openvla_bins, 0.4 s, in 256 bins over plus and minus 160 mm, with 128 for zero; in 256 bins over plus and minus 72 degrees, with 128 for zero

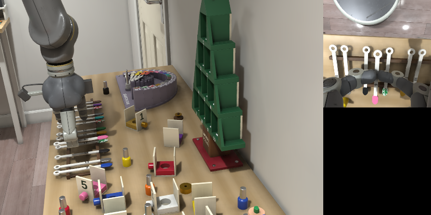R -217 81 1002, 6 91 42, -20 -40 89, 1, tips 0 -14 158, 30 119 162, 0 10 161, -30 119 162. Camera 513, -6 -91 -41

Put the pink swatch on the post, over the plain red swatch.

131 98 130 128 126 127 0 128 129 127 128 124 132 128 126 128 128 124 132
